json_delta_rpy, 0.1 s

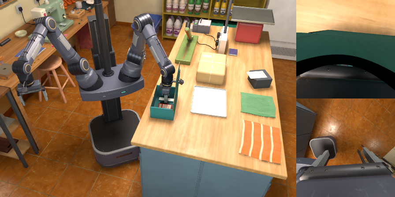R 327 -477 1005, 0 0 -100, 0 -100 0, 110. L 426 286 869, 0 0 -100, 86 -51 0, 36. Base. Camera 1561 -210 1938, -72 24 -65, 33 95 -2

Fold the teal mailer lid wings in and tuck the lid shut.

{"left": {"position": {"x": -0.3, "y": 0.1, "z": 5.4}}}
